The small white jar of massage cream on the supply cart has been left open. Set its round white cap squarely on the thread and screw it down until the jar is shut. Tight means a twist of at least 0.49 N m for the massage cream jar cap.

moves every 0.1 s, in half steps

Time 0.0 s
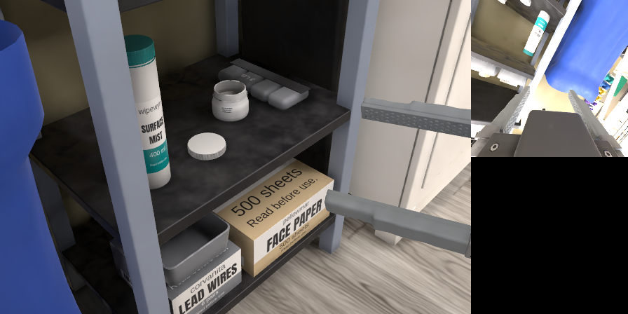C536 R521554325413507549457538418080e582465287

hold
R501502502
R499506509497504499500
R500514523494510496500
R502526540491518493500
R506538557486526492500
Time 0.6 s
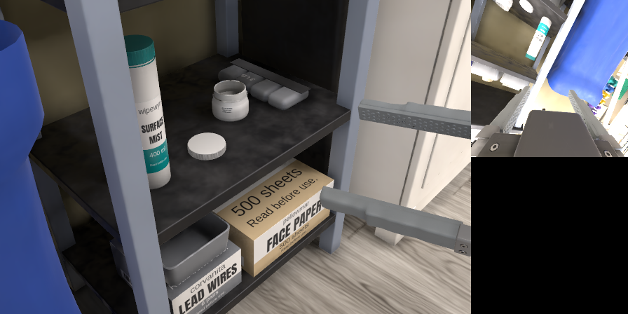C536 R521556328415510552454537419080e580465288

R509550569483534489500
R516560582476542488500
R523570590472550487500
R535582594465556487500
R544590590462560489500
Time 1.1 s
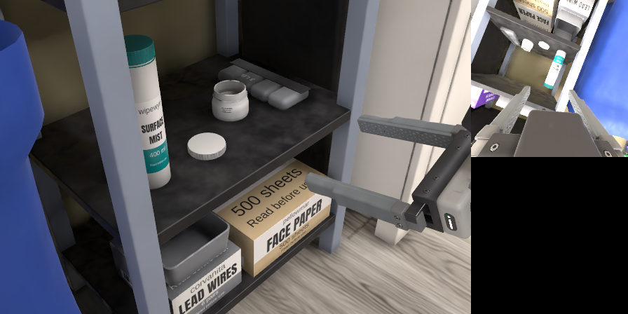C536 R525572348441530575430527434080e570468296

R553598585454566492500
R557604573451572495500
R555608556446576499500
R553610538441578503500
R543608523438582510500
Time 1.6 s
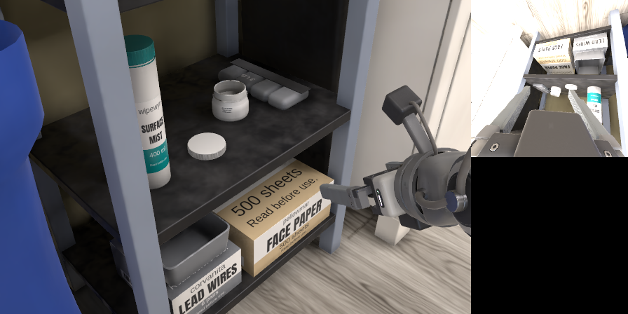C536 R538596364488563577403510477080e556471315

R526602507438584517500e458514612
R504594499438586523500e467516617
R478584493439584531500e475516621
R454570496441584537500e484514628
R429554505445584542500e493514629
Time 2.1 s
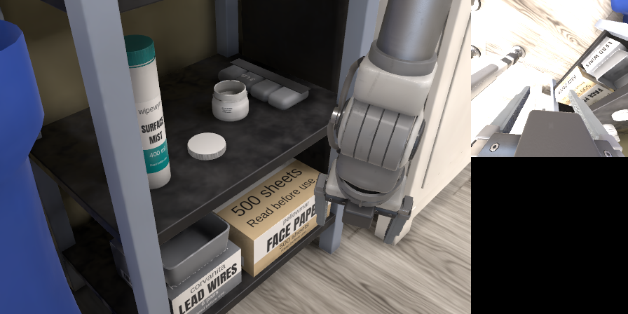C536 R537618364511593535410494543080e548475343

R410540521451584546500
R396524543457582550500
R390508565464578552500
R391494586470574552500
R398484604475570552500
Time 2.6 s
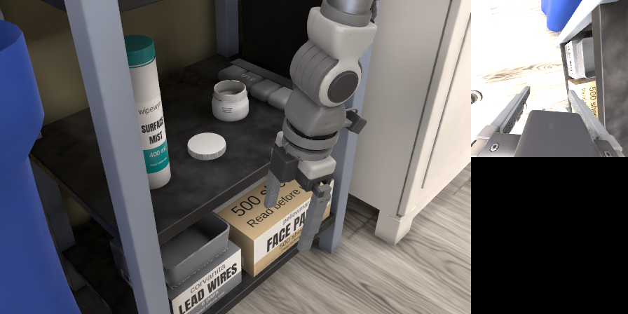C536 R514623375483599503460491591080e551479370

R410474619480566550500e535512594
R425468626485558546500
R441466627490552542500
R457468619494546536500
R469470606497540531500e528508547
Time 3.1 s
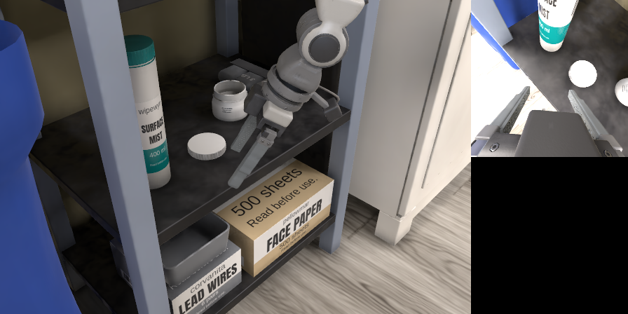C536 R497616404451587508509496600080e559482389

R479472591498532524500
R488478571499524520500
R494484547500516513500
R498494524500508506500
R499498509
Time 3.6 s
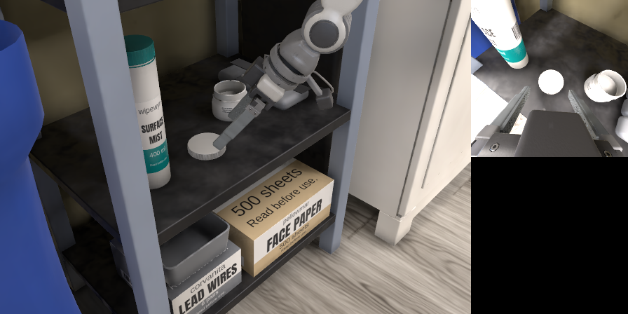C536 R494611420441579517528500596080e563483396

hold
hold
R481514505502500512500
R460528513507500523500
R454538515509502529500
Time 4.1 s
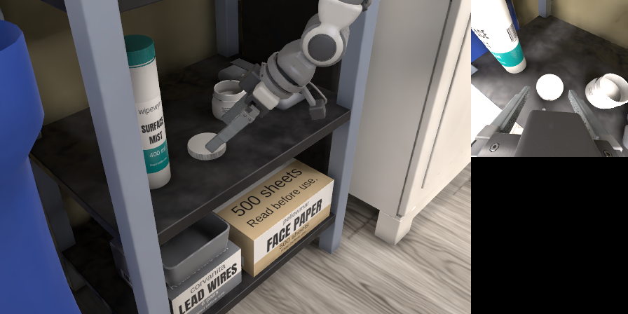C536 R491614421436575518528500596080e562487397

R460532513509502531500
R471526509509500531500
R479520508509500531500
R487514505507500523500
R493510503503500514500
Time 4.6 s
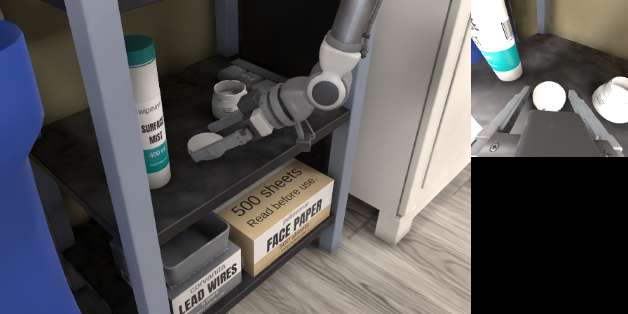C536 R484620423421556524529500596080e559502400

R496506501
hold
hold
R500500500500500500476
hold
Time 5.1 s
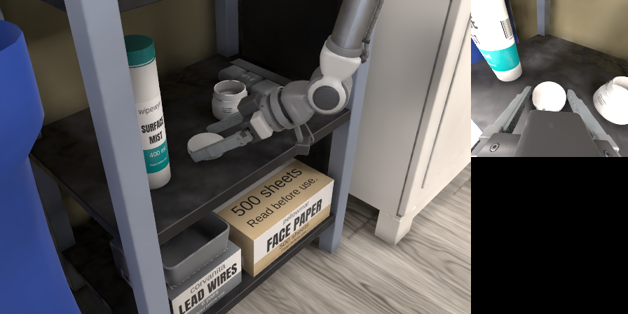C536 R483620423419554524528500596068e559504401

hold
hold
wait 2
R500486500
R501470504500502500500
R504450511
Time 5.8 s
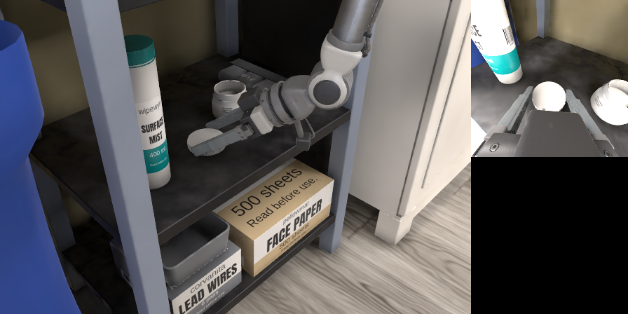C536 R483617424420554524529500596067e559502401

R509440524500502500500
R517434545500502500500
R523438568500504500500
R530454587
R534470596500502500500
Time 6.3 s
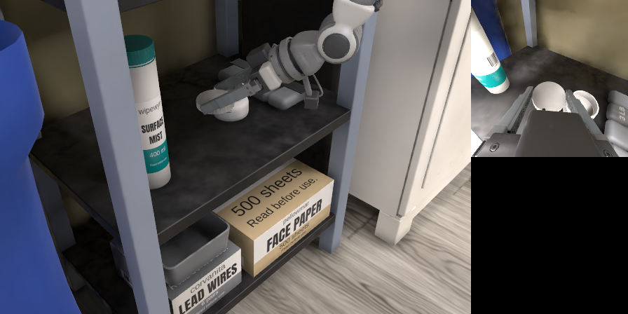C536 R488604438420554526531500595067e567490405

R533488588500502500500
R526496576500504500500
R519504557
R514504544500504500500
R510504526
